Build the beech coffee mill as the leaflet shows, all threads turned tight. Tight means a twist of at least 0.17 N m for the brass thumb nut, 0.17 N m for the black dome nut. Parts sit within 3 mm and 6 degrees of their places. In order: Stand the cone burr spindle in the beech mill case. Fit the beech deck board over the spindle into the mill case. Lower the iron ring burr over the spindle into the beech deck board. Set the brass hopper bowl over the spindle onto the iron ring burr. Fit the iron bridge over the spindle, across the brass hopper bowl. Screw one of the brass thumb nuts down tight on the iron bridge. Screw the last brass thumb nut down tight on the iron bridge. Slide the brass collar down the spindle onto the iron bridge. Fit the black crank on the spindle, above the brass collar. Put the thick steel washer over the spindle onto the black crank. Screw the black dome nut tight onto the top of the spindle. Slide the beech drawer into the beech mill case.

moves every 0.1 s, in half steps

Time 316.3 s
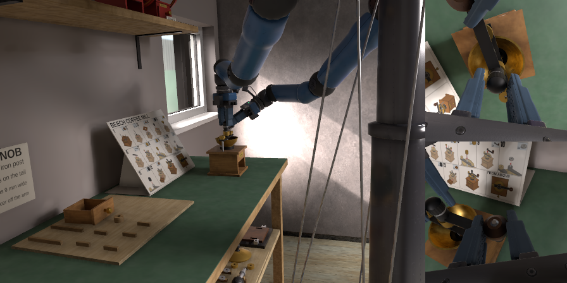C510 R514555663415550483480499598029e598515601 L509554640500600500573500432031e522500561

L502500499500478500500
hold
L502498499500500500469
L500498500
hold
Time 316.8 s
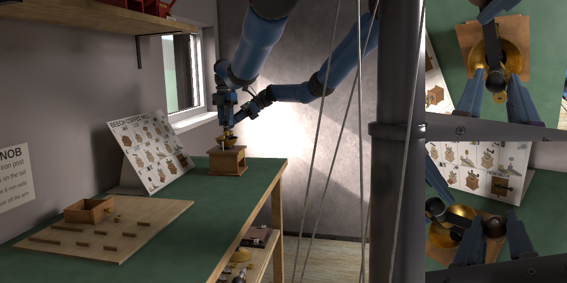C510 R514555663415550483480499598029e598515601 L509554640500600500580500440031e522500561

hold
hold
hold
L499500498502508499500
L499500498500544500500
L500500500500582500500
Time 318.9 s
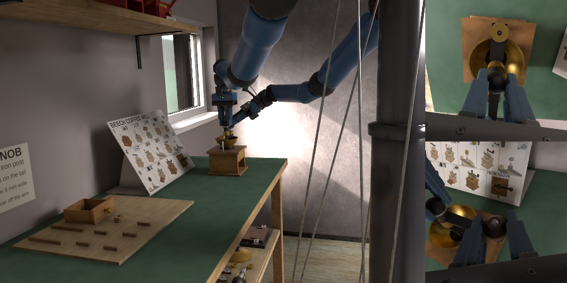C510 R514555663415550483480499598029e598515601 L509554639500600500414500551023e522500561

L501500502501596502500
L501500502500560500500
hold
hold
hold
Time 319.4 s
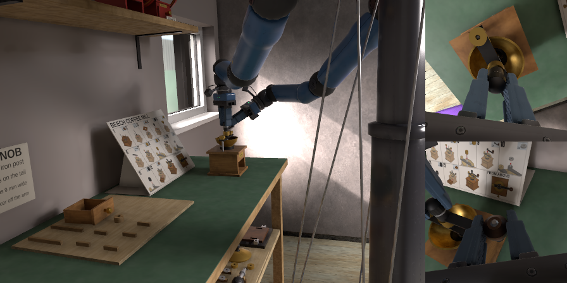C510 R514555663415550483480499598029e598515601 L509554639500600500445500584023e522500561

L501500502500544500500
L503500500501588502500
L503498500501602502500
L503498500500596500500
L503498500500562500500
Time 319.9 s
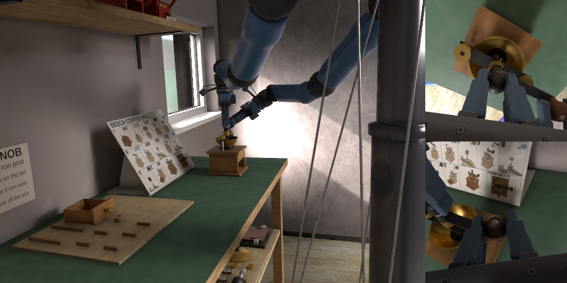C510 R514555663415550483480500598029e598515601 L509554640500600500511500599023e522500561

hold
hold
hold
R500498500500500500517 L503498500500502500510
hold
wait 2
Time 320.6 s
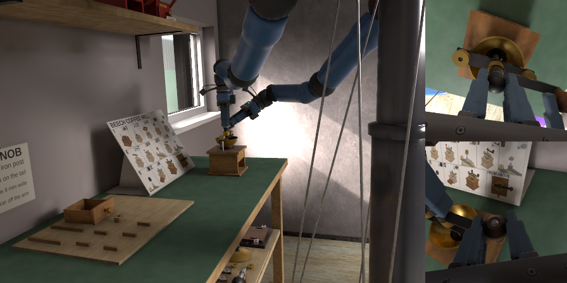C510 R514555663415550483480499598036e598515601 L509554640500600500520500598027e522500561

hold
hold
L499500498
hold
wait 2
R513476503 L500470500
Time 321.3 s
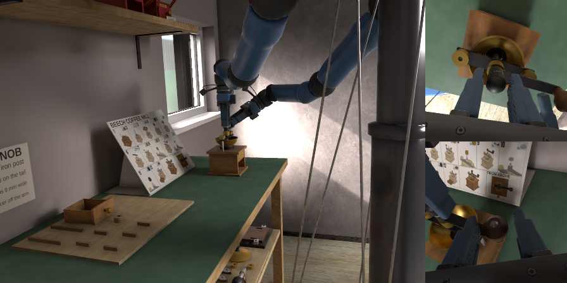C510 R514555663415550483480500598046e598515601 L509554640500600500521500598033e522501561

R528454506500502500500 L497442497499498498500
R536446506500510497500 L481446487499484496500
R539450507499520496500 L466468474499470493500
R543456506501528494500 L454490466499464493500
R549468503501532492500 L447504464499462493503
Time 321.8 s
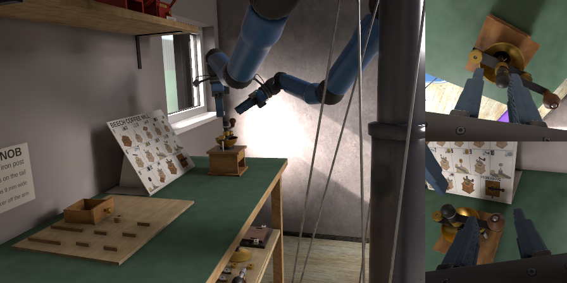C510 R524542665415553495494500600046e604524595 L502544635504600500502500600033e518502559

R555478504499532493500 L445514462501462492500
R559484503499532493500 L445516465501464492500
R561486502498534491500 L448520465501464492500
R561486502498534491500 L451518465502464490500
R562488500498532491500 L451520463504462492500
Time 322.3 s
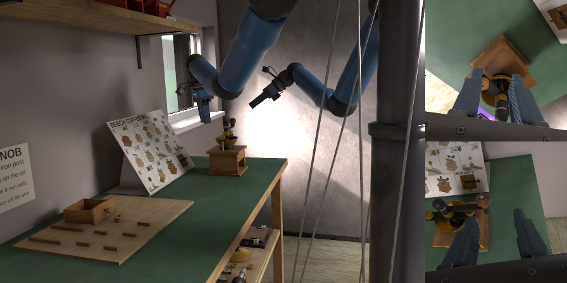C510 R540537665423560521526500596046e611533584 L488549625512599504467500594036e509510550

R561488499496532493500 L450520461502462493500
R562486500496534493500 L451520460502464493500
R564486502496534493500 L453518458505464493500
R564488499496532493500 L454518457505464493500
R563486498495532494500 L454520457505464493500
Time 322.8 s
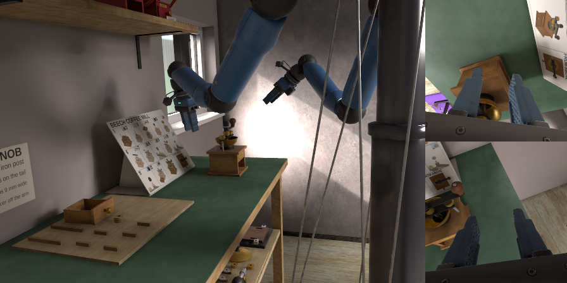C510 R558534665437566542555500583046e616538576 L474554614516598513436500577036e503519540

R561486499495532494500 L456520456506464495500
R560488500495532494500 L458518455506462495500
R548492499495526494500 L458518452506462495500
R534492498496518495500 L459518451507464496500
R517496499 L462518451507464496500
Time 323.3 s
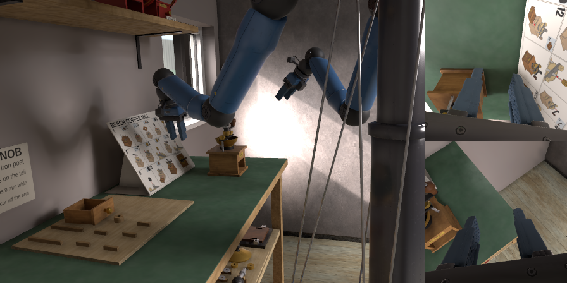C510 R572531665453570553575500566046e617539574 L462559601514596525413500549036e501528527

L464518450507464496500
R500500500500500500500 L462518448507464496500
L464518447509464498500
L466518445509462498500
L466518445507462499500
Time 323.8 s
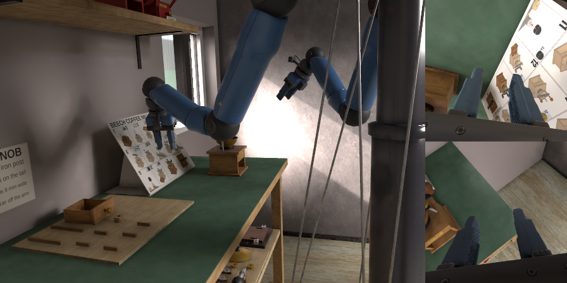C510 R573531665453571553576500565046e617539574 L452565587506593536401500516036e503536513

L467516444507464499500
L469516443508464501500
L470516442508464501500
L470516442508464501500
L472516440507462502500
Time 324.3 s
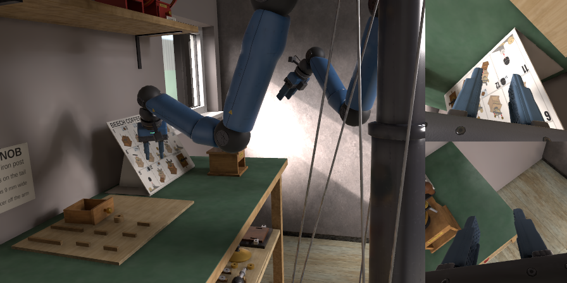C510 R573531665453571553576500566046e617539574 L443569571492590543402500481036e509542501

L473516439508462504500
L473516439508464504500
L474514436507464505500
L474514436507464505500
L475516438507462505500
